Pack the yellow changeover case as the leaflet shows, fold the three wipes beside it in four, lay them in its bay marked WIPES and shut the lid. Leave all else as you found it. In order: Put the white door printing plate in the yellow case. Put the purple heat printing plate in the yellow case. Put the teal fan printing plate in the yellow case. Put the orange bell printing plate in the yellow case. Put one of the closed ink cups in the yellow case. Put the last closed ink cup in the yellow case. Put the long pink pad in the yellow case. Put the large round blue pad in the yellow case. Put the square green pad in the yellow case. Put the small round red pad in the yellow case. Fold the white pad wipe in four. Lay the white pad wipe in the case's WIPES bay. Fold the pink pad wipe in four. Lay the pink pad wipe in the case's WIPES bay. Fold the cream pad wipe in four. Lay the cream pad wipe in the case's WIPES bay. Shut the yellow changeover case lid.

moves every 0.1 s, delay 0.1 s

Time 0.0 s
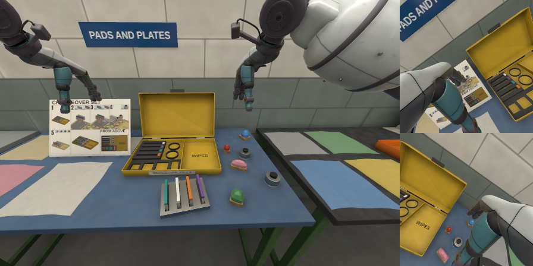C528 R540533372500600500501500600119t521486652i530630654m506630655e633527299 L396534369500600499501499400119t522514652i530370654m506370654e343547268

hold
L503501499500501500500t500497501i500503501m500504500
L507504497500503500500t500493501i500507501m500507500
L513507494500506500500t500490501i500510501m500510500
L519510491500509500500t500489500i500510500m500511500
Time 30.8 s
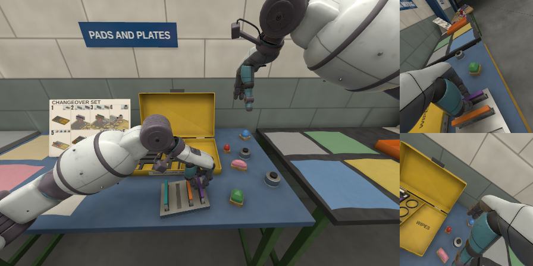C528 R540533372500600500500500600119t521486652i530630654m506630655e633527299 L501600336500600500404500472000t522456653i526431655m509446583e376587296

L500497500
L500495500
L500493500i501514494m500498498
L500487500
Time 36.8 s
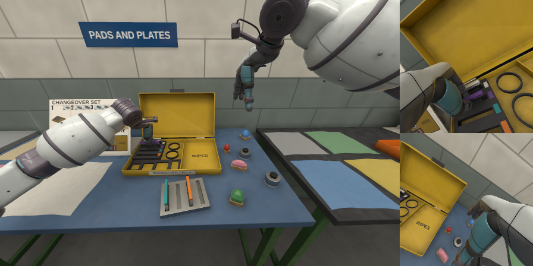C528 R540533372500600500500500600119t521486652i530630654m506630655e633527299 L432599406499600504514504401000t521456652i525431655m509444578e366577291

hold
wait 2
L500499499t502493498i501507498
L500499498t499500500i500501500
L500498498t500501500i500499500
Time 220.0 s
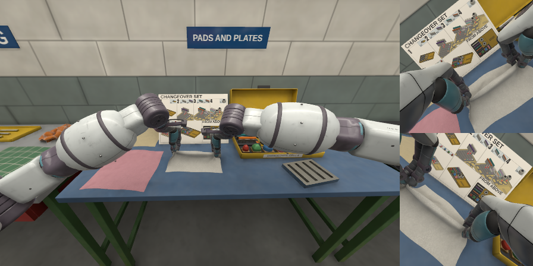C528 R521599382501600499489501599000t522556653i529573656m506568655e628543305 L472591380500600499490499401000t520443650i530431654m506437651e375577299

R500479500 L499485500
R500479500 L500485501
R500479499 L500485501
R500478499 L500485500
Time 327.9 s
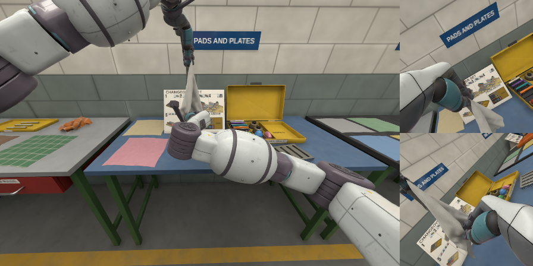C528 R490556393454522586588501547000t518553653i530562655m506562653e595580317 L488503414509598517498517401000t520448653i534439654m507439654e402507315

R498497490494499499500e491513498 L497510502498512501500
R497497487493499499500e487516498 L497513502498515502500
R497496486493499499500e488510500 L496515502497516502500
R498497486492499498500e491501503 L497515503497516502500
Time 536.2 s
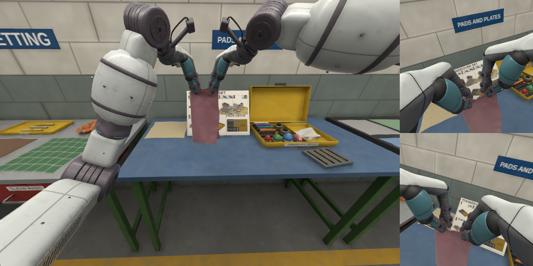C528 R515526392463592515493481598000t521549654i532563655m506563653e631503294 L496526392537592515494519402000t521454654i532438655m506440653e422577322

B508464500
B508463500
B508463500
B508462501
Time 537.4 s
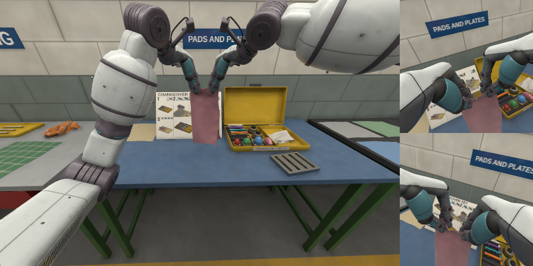C528 R515526392463592515493481598000t521549654i532563655m506563653e633503294 L496526392537592515494519402000t521454654i532438655m506440653e424577323

B509458500
B509458500
B509458500
B509458501
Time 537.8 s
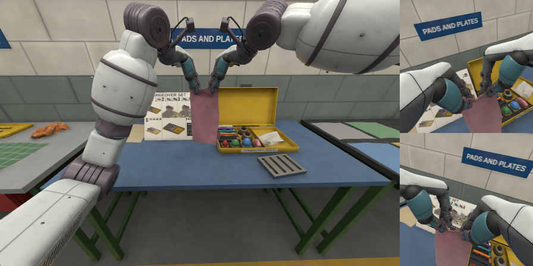C528 R515526392463592515493481598000t521549654i532563655m506563653e630503294 L496526392537592515494519402000t521454654i532438655m506440653e422577322

B509458501
B509458500
B508459500
B508459500
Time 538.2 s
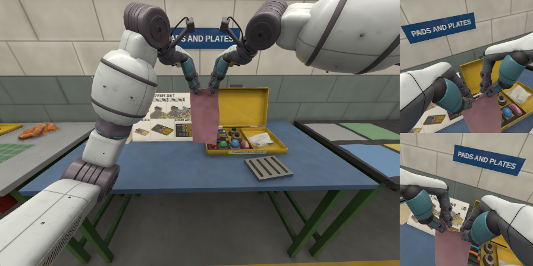C528 R515526392463592515493481598000t521549654i532563655m506563653e631503294 L496526392537592515494519402000t521454654i532438655m506440653e422577322

B509459501
B509460500
B508461500
B508462500
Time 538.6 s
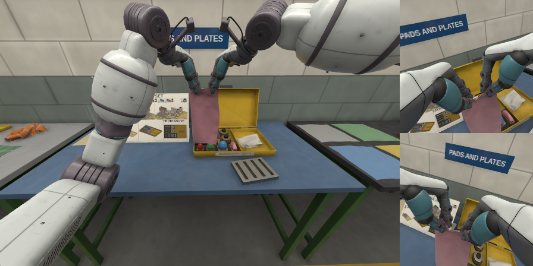C528 R515526392463592515493481598000t521549654i532563655m506563653e632503294 L496526392537592515494519402000t521454654i532438655m506440653e424577323

B508462501
B508463501
B508463500
B508464500
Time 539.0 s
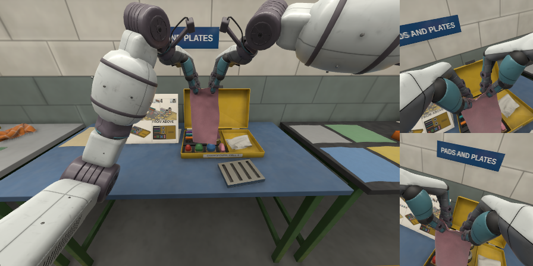C528 R515526392463592515493481598000t521549654i532563655m506563653e630503294 L496526392537592515494519402000t521454654i532438655m506440653e422577322

B507466500
B507467500
B507468500
B507469501
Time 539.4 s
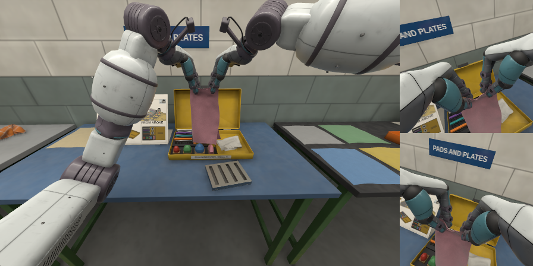C528 R515526392463592515493481598000t521549654i532563655m506563653e632503294 L496526392537592515494519402000t521454654i532438655m506440653e424577323

B506470501
B506472500
B506473500
B505474500
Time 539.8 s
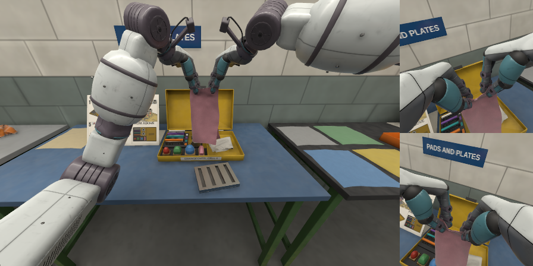C528 R515526392463592515493481598000t521549654i532563655m506563653e632503294 L496526392537592515494519402000t521454654i532438655m506440653e423577323

B505476500
B505478500
B505479500
B504480500
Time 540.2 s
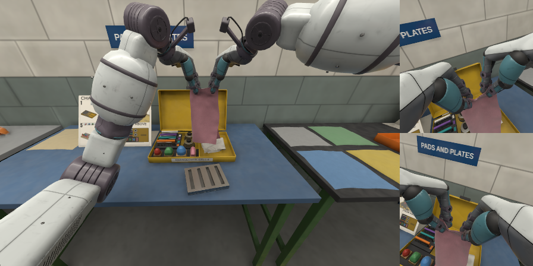C528 R515526392463592515493481598000t521549654i532563655m506563653e631503294 L496526392537592515494519402000t521454654i532438655m506440653e423577323

B504482500
B503483500
B503485500
B503487501
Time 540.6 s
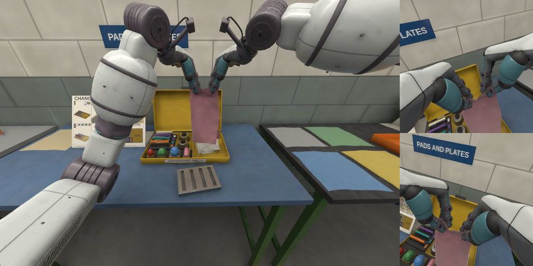C528 R515526392463592515493481598000t521549654i532563655m506563653e631503294 L496526392537592515494519402000t521454654i532438655m506440653e423577322

B503489500
B502490500
B501492500
B501494500
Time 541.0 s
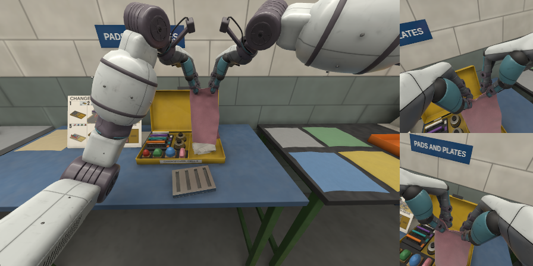C528 R515526392463592515493481598000t521549654i532563655m506563653e631503293 L496527392537592515494519402000t521454654i532438655m506440653e422577322

B501495500
hold
hold
hold
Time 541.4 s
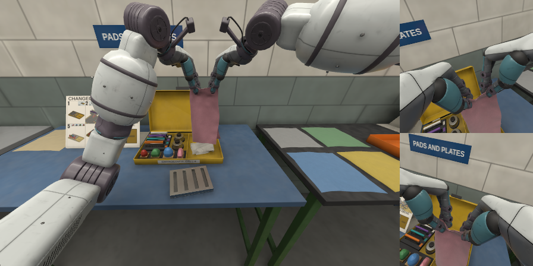C528 R515526392463592515493481598000t521549654i532563655m506563653e630503294 L496526392537592515494519402000t521454654i532438655m506440653e422577322

hold
hold
hold
hold
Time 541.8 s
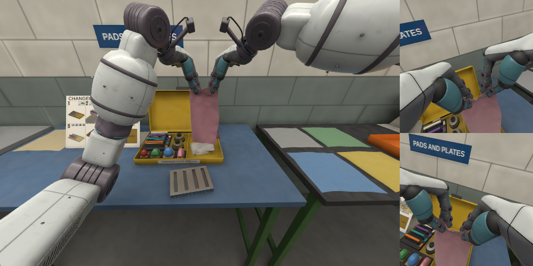C528 R515526392463592515493481598000t521549654i532563655m506563653e631503294 L496526392537592515494519402000t521454654i532438655m506440653e422577322

R500500500
hold
hold
hold
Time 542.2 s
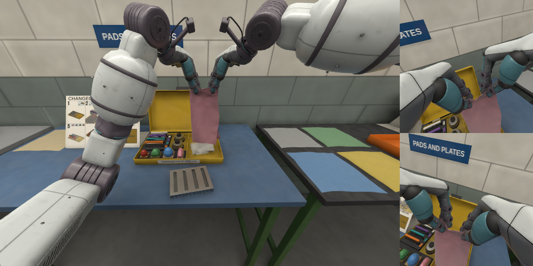C528 R514526392463592515493481598000t521549654i532563655m506563653e630503294 L496526392537592515494519402000t521454654i532438655m506440653e422577322

hold
hold
hold
hold
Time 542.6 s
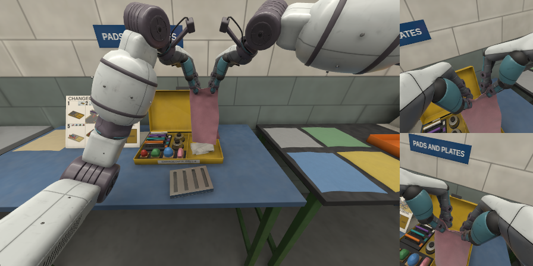C528 R514526392463592515493481598000t521549654i532563655m506563653e630503294 L496526392537592515494519402000t521454654i532438655m506440653e422577322

hold
R500501501 L500501501
R500503503 L499503503
R499506506 L498506506
R498509509501500500500 L498509509501500500500
R497513512 L497513512
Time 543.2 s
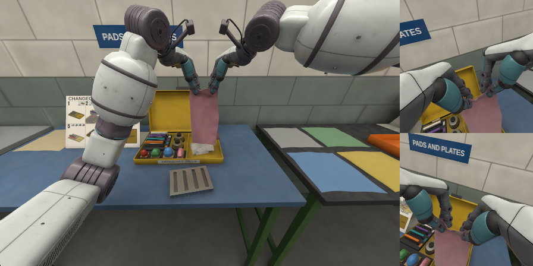C528 R514527394463592515493481598000t521549654i532563655m506563653e630504295 L496528394537592515494519402000t521454654i532438655m506440653e422579322

R497515514501501500500 L496515514502501500500
R497516515 L496515515
R497516515502501500500 L496516515501500500500
R498516514e495504506 L497516514501500500500
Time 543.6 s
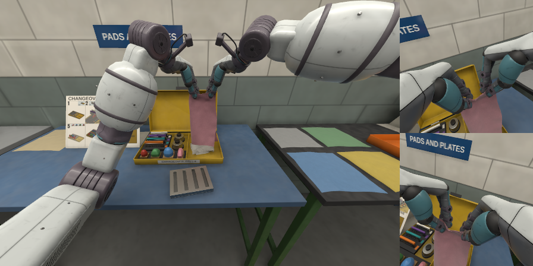C528 R513533399463591516494480598000t521549654i532563655m506563653e628506297 L495533399537591517493521402000t521454654i532438655m506440653e421582320

R499516513 L498516514
R499515513 L498516514501500500500
R500517514 L499517514
R500517514 L499517514
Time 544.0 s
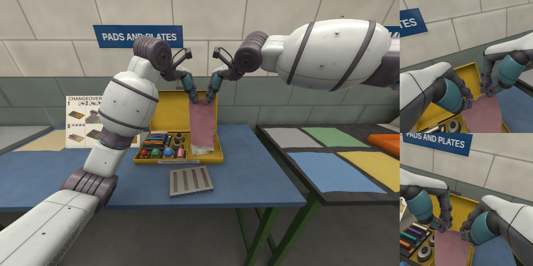C528 R512541406463591518494478597000t521549654i532563655m506563653e625510301 L494541406537591518493522403000t521454654i532438655m506440653e420587319

R501516514501500500500 L500516514501500500500
R501516515 L500516514
R501517515e495507506 L500516515
R501517515501500500500e495504505 L500517516
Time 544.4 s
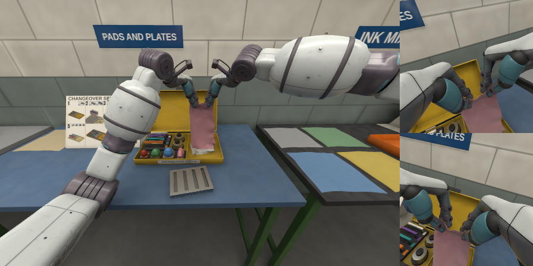C528 R512548412463591518494478597000t521549654i532563655m506563653e623514304 L494548412537591518493522403000t521454654i532438655m506440653e420590318

R501517516 L500517515501500500500
R501516516 L500517515
R501517516501500500500 L501517516
R501517516 L501517516501500500500
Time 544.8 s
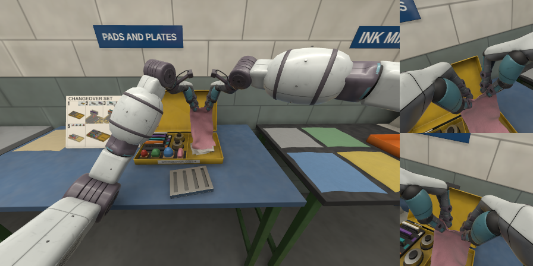C528 R512555418463591519494477597000t521549654i532563655m506563653e621517307 L494556418537591519493523403000t521454654i532438655m506440653e422592317

R501518516 L501517516
R501517516501501500500 L500518516
R501517516 L500517516
R501517516501500500500e494507505 L500516516501500500500
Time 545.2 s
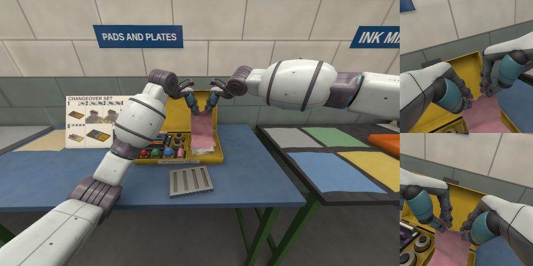C528 R512561424463591520494477597000t521549654i532563655m506563653e618521309 L494562425537591519493523403000t521454654i532438655m506440653e423593316

R501516516e492505506 L501516516
R501516516501500500500 L500516516502499500500
R501516515 L500517515
R501514513 L500514513501500500500
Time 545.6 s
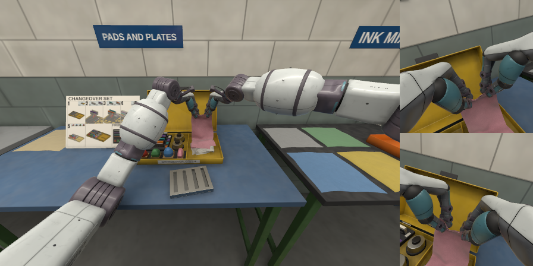C528 R513569432463591520494476597000t521549654i532563655m506563653e614525313 L494570432537591521493525403000t521454654i532438655m506440653e425595316

R501511510501500500500 L500511510
R501507507 L500507506
R501503504 L500504504
hold
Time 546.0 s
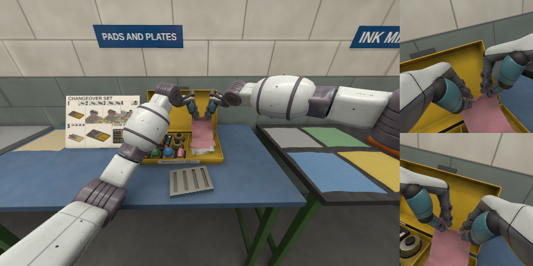C528 R513574436463591521494475597000t521549654i532563655m506563653e612527314 L494574436537591521493525403000t521454654i532438655m506440653e426595316

L500500500
hold
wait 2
R500501499 L500501499
R500502498501500500500 L500502497
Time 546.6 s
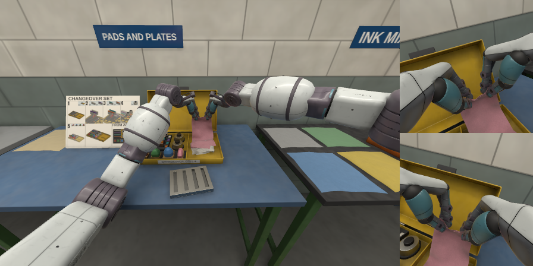C528 R513574436463590521494475597000t521549654i532563655m506563653e612528314 L494575436537591521493525403000t521454654i532438655m506440653e426596316

R500504495 L500504494501500500500
R501506492501500500500 L500506492502500500500
R500509489502500500500 L499509490502500500500
R500511487e509502495 L499511488502500500500
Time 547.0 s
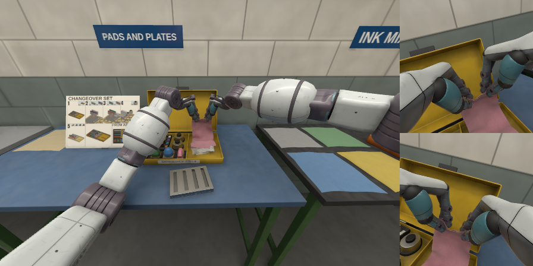C528 R513577433463590523494473596000t521549654i532563655m506563653e615529313 L494577433537590523493527404000t521454654i532438655m506440653e424600313

R500512486502500500500 L499512486502500500500
R500511486502500500500 L500512486502500500500
R500513486502500500500 L500512486502500500500
R501512486502500500500 L500512486502501500500e490513488
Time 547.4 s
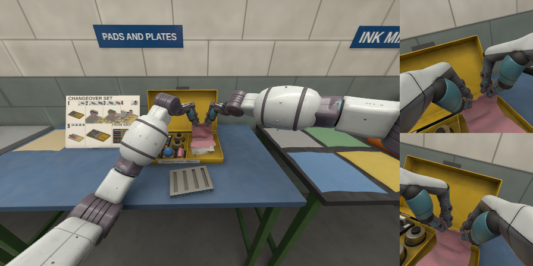C528 R513581428463589526494470595000t521549654i532563655m506563653e618531311 L494581428537589526493530405000t521454654i532438655m506440653e422605310

R500513485502500500500 L500512486502501500500
R499512485502500500500 L499513485502500500500
R500513485503500500500 L499513485502500500500
R499500502500500500500 L500500501500500500500
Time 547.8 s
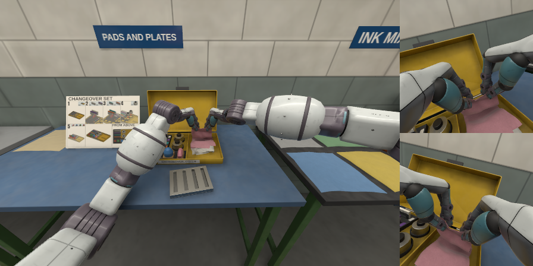C528 R513586422463588529495467594000t521549654i532563655m506563653e622536309 L494586424537589528493533406000t521454654i532438655m506440653e418611305

hold
hold
L499500501
hold
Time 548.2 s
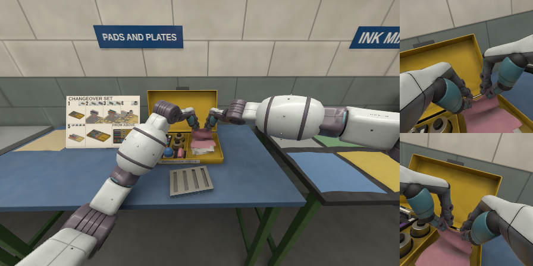C528 R513585423463588529495467594000t520549654i532563655m506563653e622536309 L494585423537588529493534406000t521454654i532438655m506440653e419611305

hold
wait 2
Le487492501
Le473481503
R500500500 Le466474504
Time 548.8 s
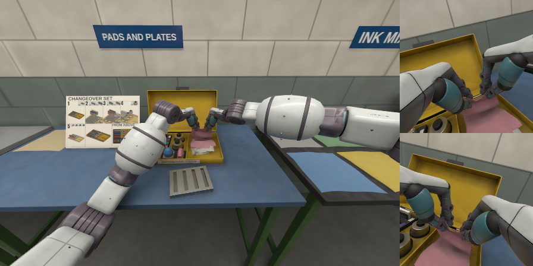C528 R513585423463588529495467594000t520549654i532563655m506563653e622536309 L495585423537588529493534406000t521454654i532438655m506440653e417610305

L500499499e466472504
Le468470504
Le470469504
L500500500e472467504
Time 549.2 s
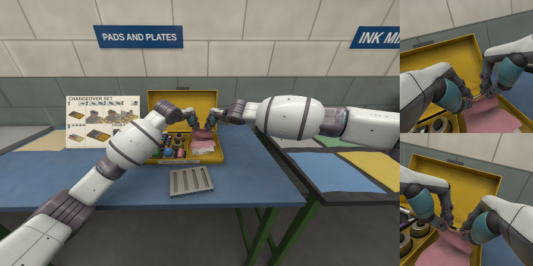C528 R513585423463588529495467594000t520549654i532563655m506563653e622536309 L495585423536589529493534406000t521454654i532438655m506440653e400595307

Le475467503
Le478466503
Le479465503
L500500500e481464503
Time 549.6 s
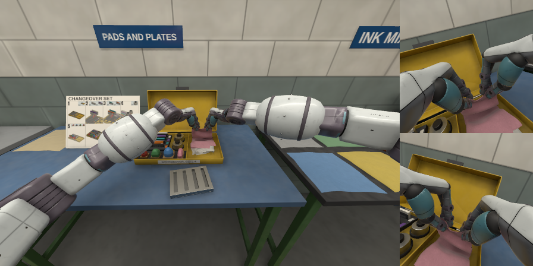C528 R513585423463588529495467594000t520549654i532563655m506563653e622536309 L495585423536589529493534406000t521454654i532438655m506440653e393585308

Le484464502
Le487465502
Le487464501
Le489464501
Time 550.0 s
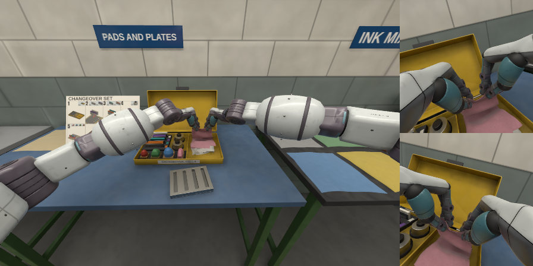C528 R513585423463588529495467594000t520549654i532563655m506563653e622536309 L495585424537588529494534406000t521454654i532438655m506440653e386570309

Le493470501
L500500499
hold
hold
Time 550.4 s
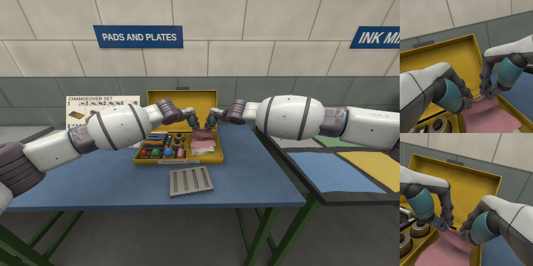C528 R513585423463588529495467594000t520549654i532563655m506563653e622536309 L494585423537588529494534406000t521454654i532438655m506440653e383559310

L500500501500501500500
hold
L500500500
R500501498 L500501498e498497499
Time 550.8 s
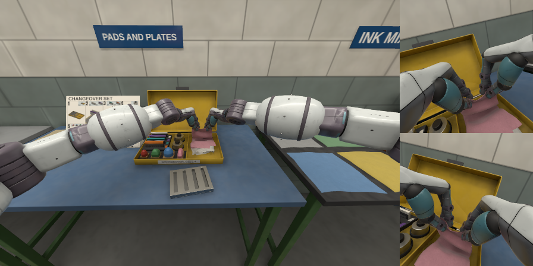C528 R513585423463588529495467594000t520549654i532563655m506563653e622536309 L495585423537588529493534406000t521454654i532438655m506440653e383559310

R500502496 L500502496
R500504494501500500500 L500504493501500500500
R500506491502500500500 L500506491502500500500
R500509489503499500500 L500508489502500500500
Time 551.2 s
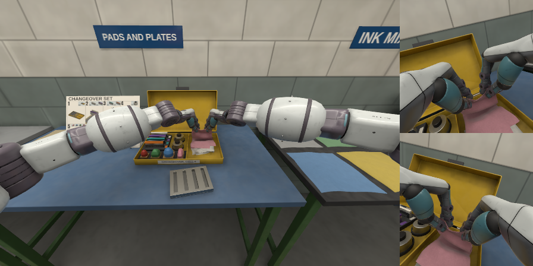C528 R513587421463588530495466594000t520549654i532563655m506563653e624538308 L494587421537588530493535407000t521454654i532438655m506440653e382560309

R501509488503499500500 L500509488502500500500
R501510487502500500500e507508495 L500509487503500499500
R501510487502500500500e507507495 L500510487
R500512487502500500500 L500511487502500500500
